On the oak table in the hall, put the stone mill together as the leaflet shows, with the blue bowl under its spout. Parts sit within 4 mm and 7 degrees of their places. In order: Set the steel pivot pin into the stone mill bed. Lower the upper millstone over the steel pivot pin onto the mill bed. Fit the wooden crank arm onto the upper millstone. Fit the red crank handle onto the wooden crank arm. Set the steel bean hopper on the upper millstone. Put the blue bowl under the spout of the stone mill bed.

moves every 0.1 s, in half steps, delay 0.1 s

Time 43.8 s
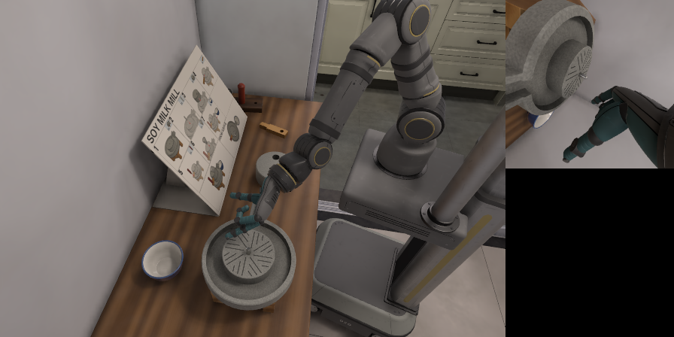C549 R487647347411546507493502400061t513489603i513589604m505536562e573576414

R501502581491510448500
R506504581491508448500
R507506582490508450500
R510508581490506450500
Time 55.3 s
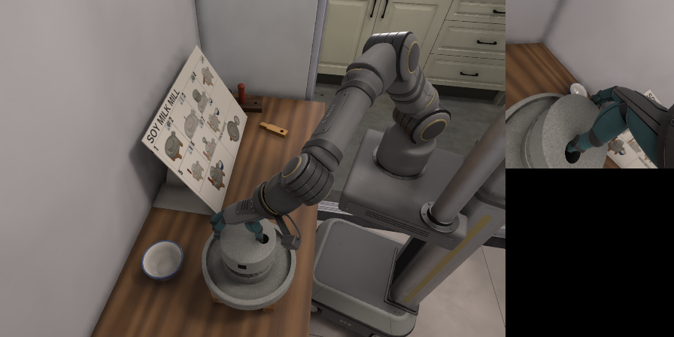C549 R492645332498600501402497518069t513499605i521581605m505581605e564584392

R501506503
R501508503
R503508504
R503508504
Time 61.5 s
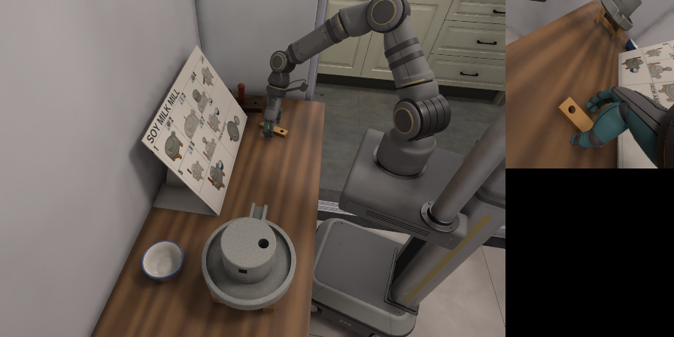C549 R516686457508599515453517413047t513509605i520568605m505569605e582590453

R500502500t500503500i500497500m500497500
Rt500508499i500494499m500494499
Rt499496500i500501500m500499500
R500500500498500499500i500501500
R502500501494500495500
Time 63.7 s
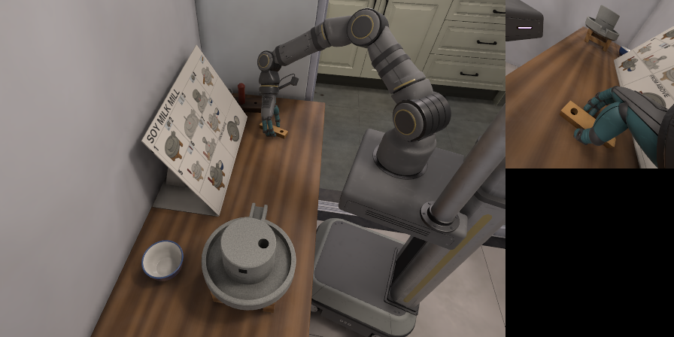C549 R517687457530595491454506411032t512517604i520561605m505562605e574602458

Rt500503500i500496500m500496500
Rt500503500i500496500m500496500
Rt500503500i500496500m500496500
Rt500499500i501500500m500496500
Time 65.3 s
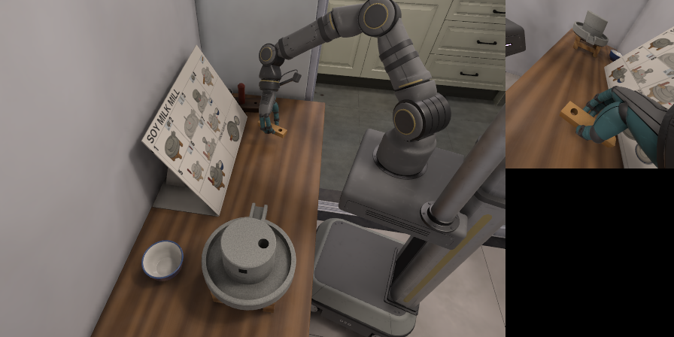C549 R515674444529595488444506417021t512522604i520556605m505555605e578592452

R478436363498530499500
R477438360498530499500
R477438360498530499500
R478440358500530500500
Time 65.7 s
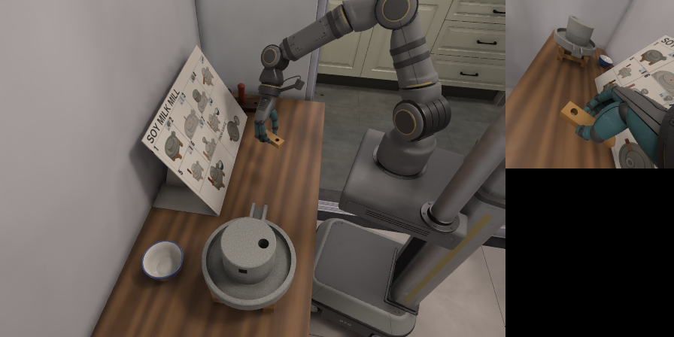C549 R511663420526595483430506428021t512522604i520556605m505555605e582579438

R477440360499530502500
R478442358499530502500
R477442360499530502500
R476444358498530499500
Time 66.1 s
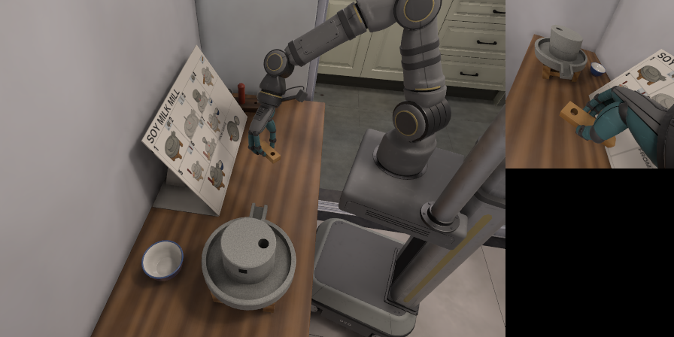C549 R507654398523595479420506440021t512522604i520556605m505555605e585573426

R476444358498532499500
R476444358497532501500
R476444358499530502500
R476444358499530502500
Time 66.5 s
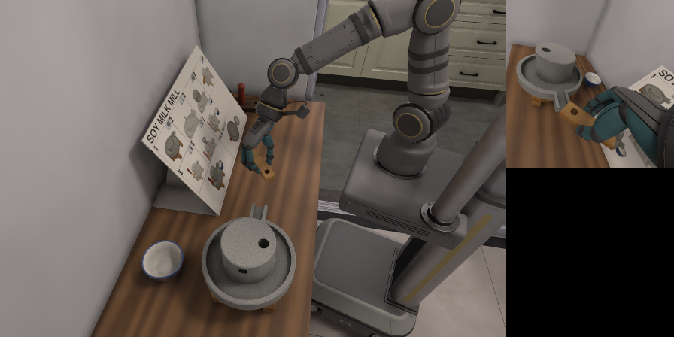C549 R504647379520595476412506453021t512522604i520556605m505555605e587571418

R475444355499530502500
R475446355497532501500
R475448355497532501500
R475450355497532501500
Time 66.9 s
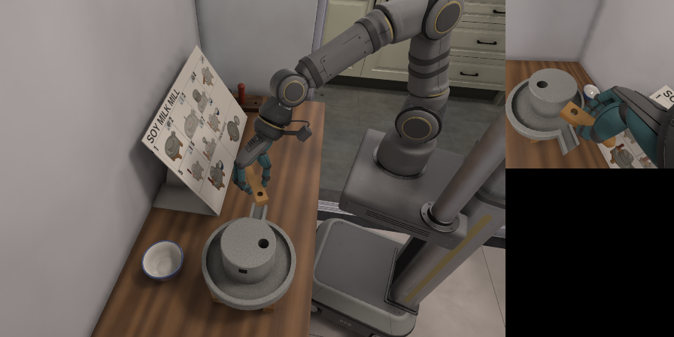C549 R500639357516595474406506467021t512522604i520556605m505555605e586571412

R476452353497532501500
R475458350499532502500
R475462350499532502500
R475472350499532502500
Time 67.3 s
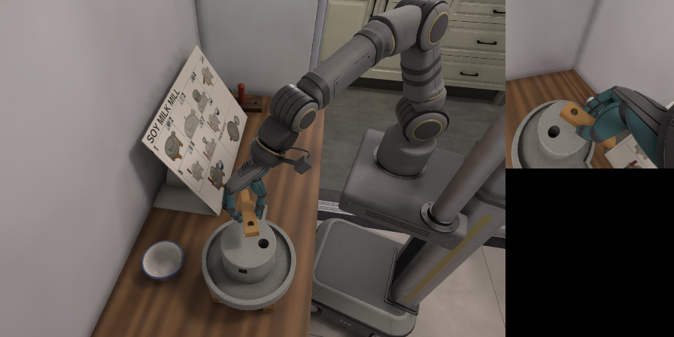C549 R496632334512595471402507482021t512522604i520556605m505555605e578573405

R475484350499532502500
R477512356499532502500
R482544369499530502500
R487580401499530502500
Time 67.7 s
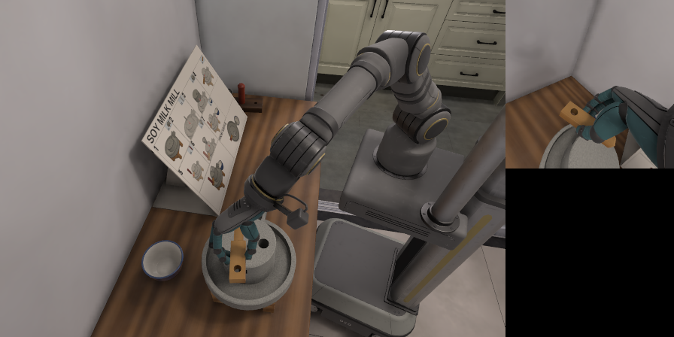C549 R491631309506595470400506501021t512522604i520556605m505555605e566585386

R493604436499528502500
R496604469499524502500
R499590488499518502500
R501560498
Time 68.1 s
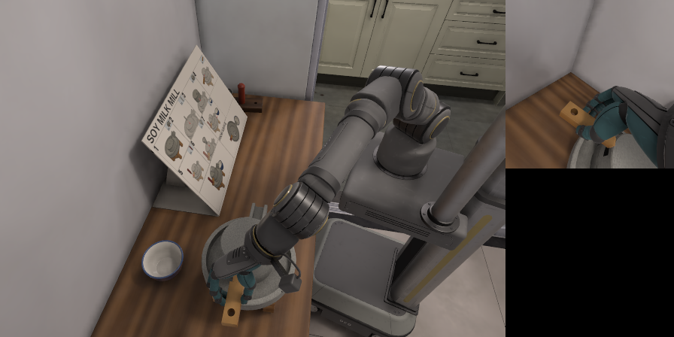C549 R490645301501595469401506513021t512522604i520556605m505555605e564592377

hold
hold
R501502503500502500500
hold
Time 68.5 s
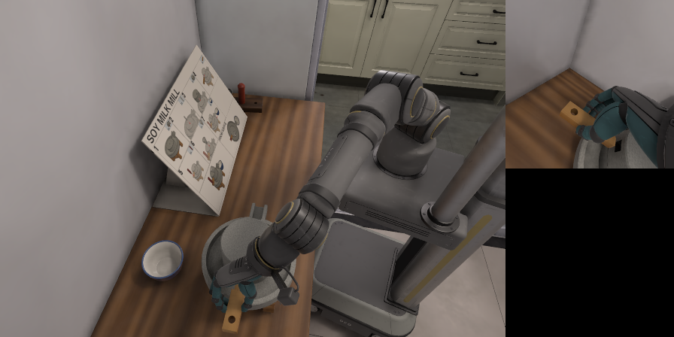C549 R490651300500595469402505516021t512522604i520556605m505555605e564594375

Rt501517495i499491498
hold
hold
hold
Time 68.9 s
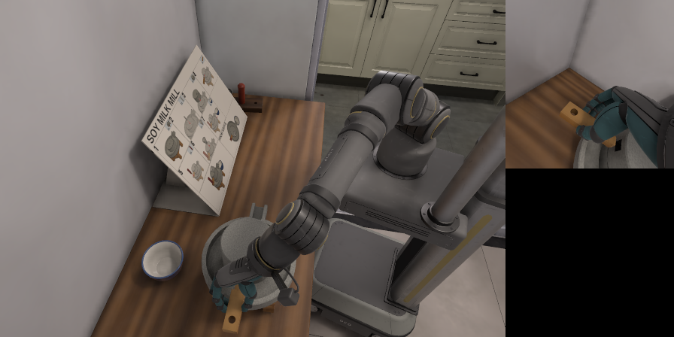C549 R490651300500595469402506517021t512522604i520556605m505556605e564594375

R498498504
hold
hold
R500498504
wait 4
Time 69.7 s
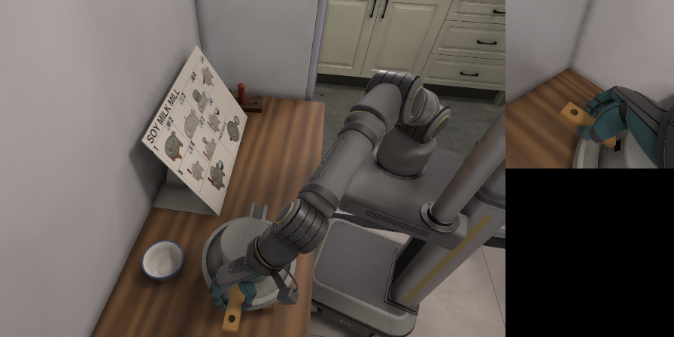C549 R490651301500595469402506517021t512522604i520556605m505556605e564594375

R501498503498500499500
R501498507497500501500
R502496510
R503496513497500501500
R503496515497500501500
R503498515
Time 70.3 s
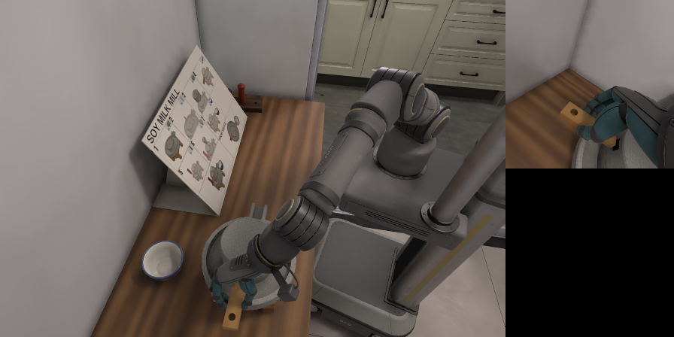C549 R490650302500595468402505517021t512522604i520556605m505556605e565592377

R503498517
R503500517
R503500517
R503498517
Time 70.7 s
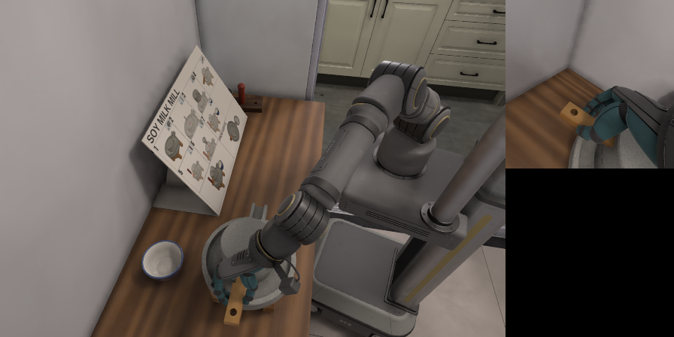C549 R491650304499594467402505517021t512522604i520556605m505556605e565590378

R503498517
R503498517
R503498517
R504498518
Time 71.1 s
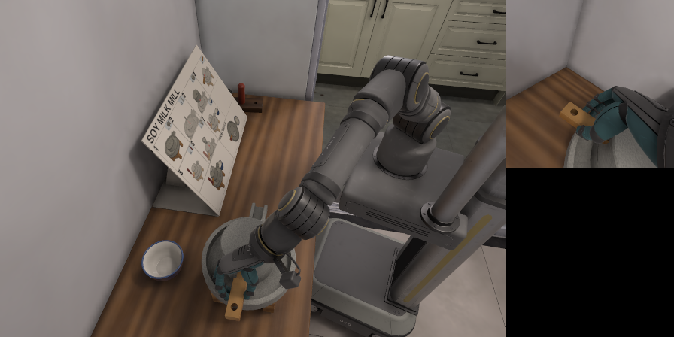C549 R491650306499594467402505517021t512522604i520556605m505556605e566588380

R504498518
R504498518
R503498517
R503498517
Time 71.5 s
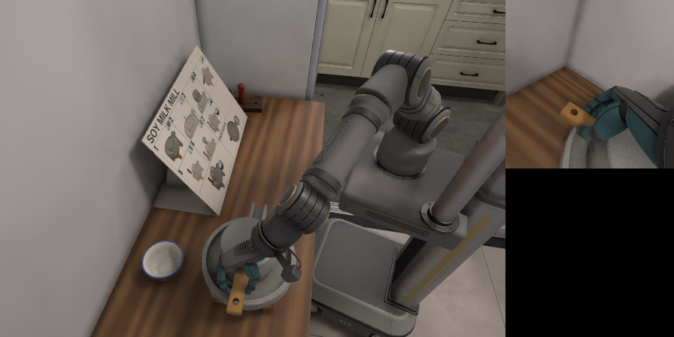C549 R492650308499594467402505517021t512522604i520556605m505556605e567587381

R502498514
hold
hold
hold
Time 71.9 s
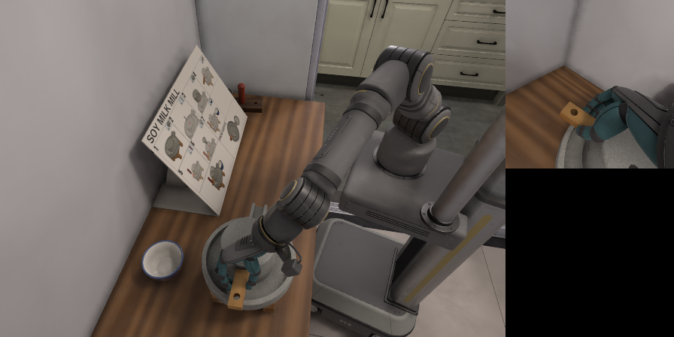C549 R492650310499594467402505517021t512522604i520556605m505556605e568586382

hold
R501500503t501509498i500495499m500496499
R501502503t499500500i500499500m500499500
Rt500499500i500501500m500501500
Rt500499500i500502500m500502500
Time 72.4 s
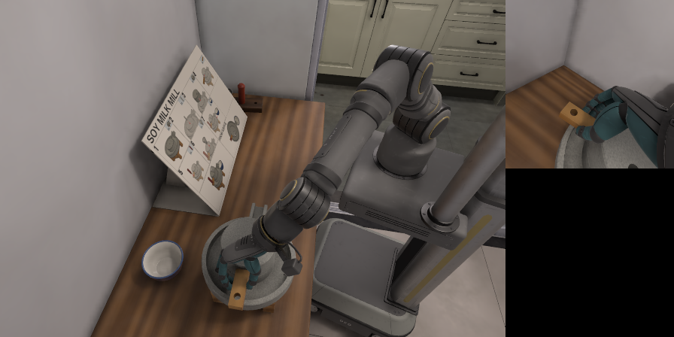C549 R492651310499594467402505517024t512520604i520556606m505556605e568586382

Rt500499500i500503500m500502500
R499496502t500498500i500503500m500503500
R499476502t500492500i500509500m500508500
R499454506498502499500t501491500i500509500m500509500
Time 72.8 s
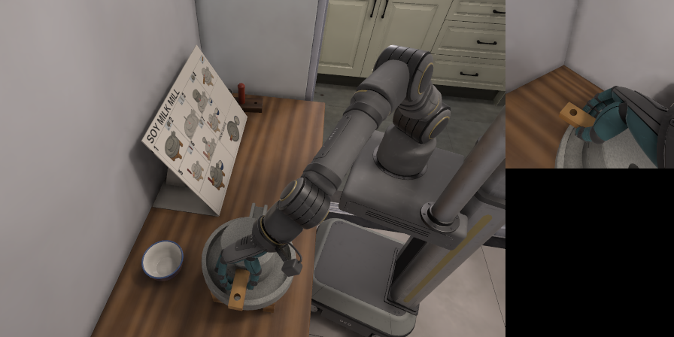C549 R492651310499594467402505517028t512519604i520559606m505559605e568586382

R501434530497512501500t501493500
R501426559497522501500
R501434595499532502500
R500448623499538502500
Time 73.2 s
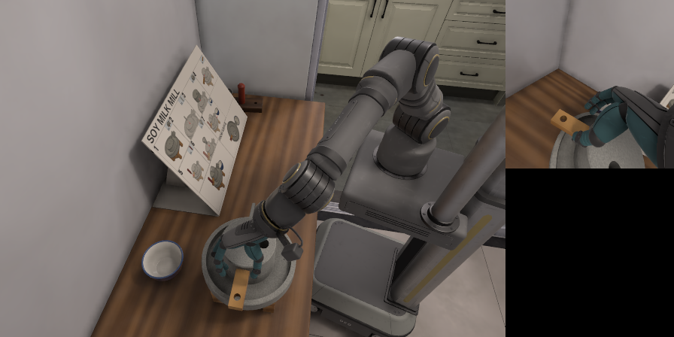C549 R492640317496594466403505525044t512511604i520568606m505567605e572581386

R500466641499542502500
R500480650499542502500
R499490652499544502500
R499496652499544502500
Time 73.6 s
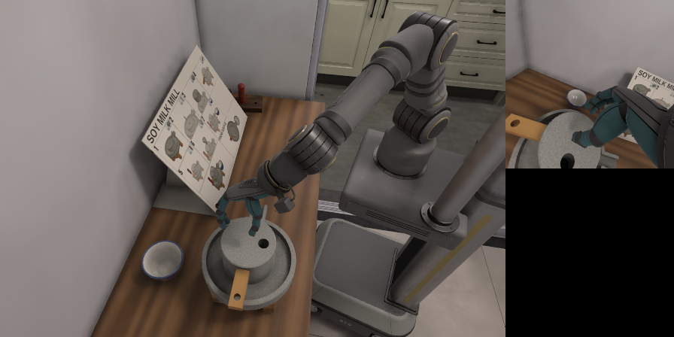C549 R492636338488594467411504546044t512511604i520568606m505567605e580574394

R500500653499544502500
R500502653499542502500
R500506653499542502500
R500508653499544502500
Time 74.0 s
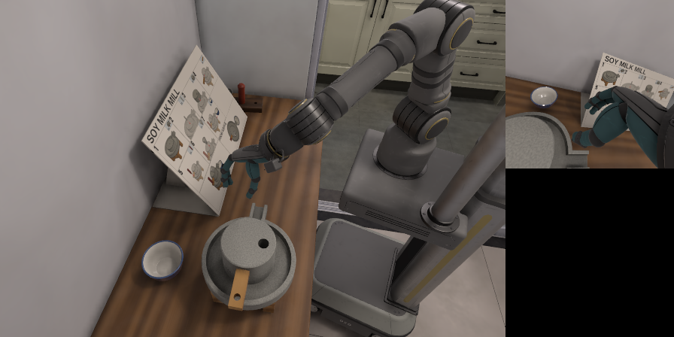C549 R491636361479593470424504565044t512511604i520568606m505567605e587571400

R501510651499544502500
R500512653501544503500
R499512652501544503500
R500514650501542503500
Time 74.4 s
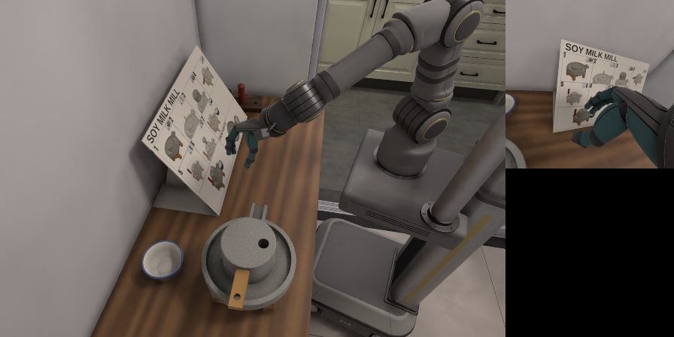C549 R491638382472593475438503579044t512511604i520568606m505567605e590570403

R500516650499544502500
R500518650499544502500
R500518650501544503500
R500520650501542503500
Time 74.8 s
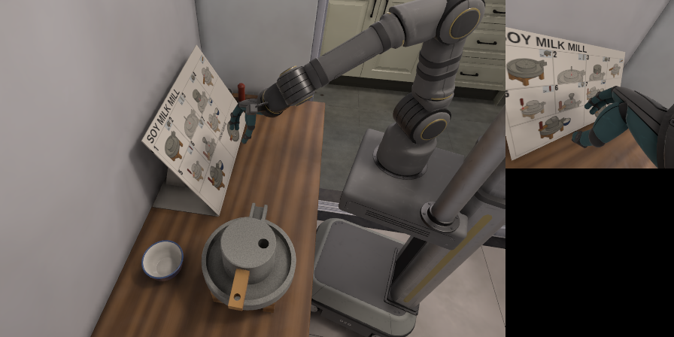C549 R491640408466592482461503592044t512511604i520568606m505567605e591569406

R500520650501542503500
R500520650501544503500
R498522649502544501500
R499524648502544501500
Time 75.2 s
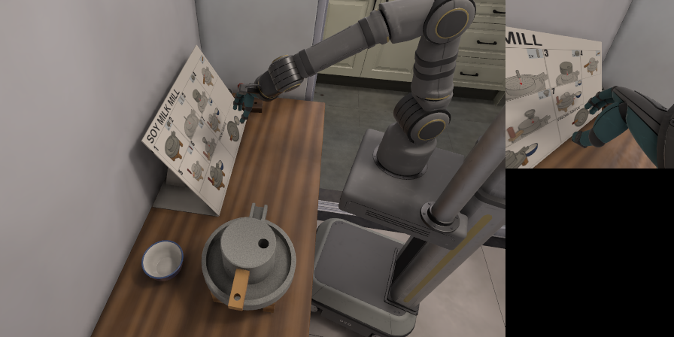C549 R490643428462592490479502598044t512511604i520568606m505567605e589570408

R499526648502544501500
R499526648503542504500
R499526648503542504500
R498528649503542504500
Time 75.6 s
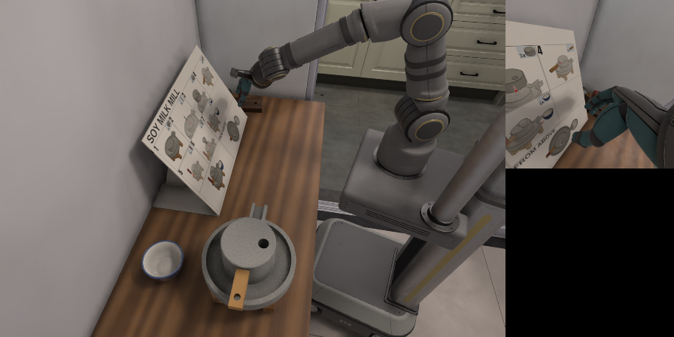C549 R490647450460592499502502600044t512511604i520568606m505567605e582572410

R499530648503544504500
R499532648503544504500
R500534641504542502500
R498536631504540502500
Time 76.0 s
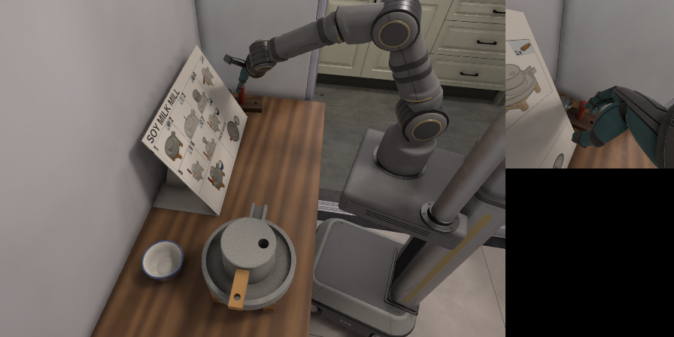C549 R490652473460591510525501597044t512511604i520568606m505567605e571577414

R498536609502532501500
R498534582502526501500
R500524552501516503500
hold
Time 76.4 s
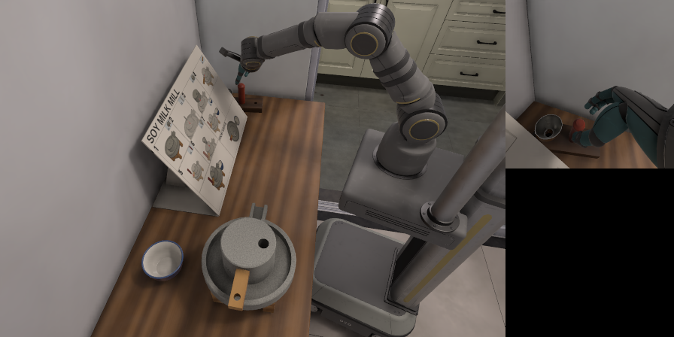C549 R489658491462591518542500591044t512511604i520568606m505567605e560586420

hold
hold
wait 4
R501500498
hold
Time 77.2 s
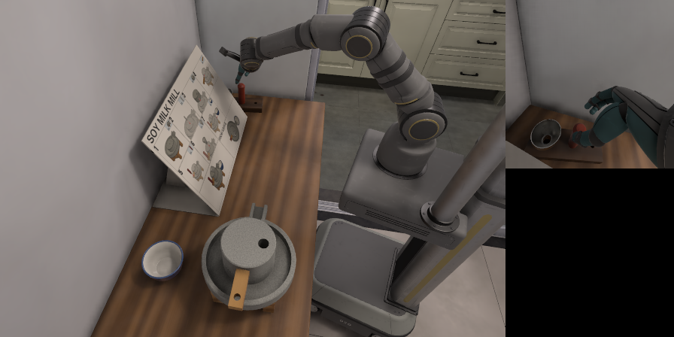C549 R489658492461590519544500590044t512511604i520568606m505567605e560586421

hold
hold
hold
R499520502t500501500i500499500m500499500
R499540502e487514507
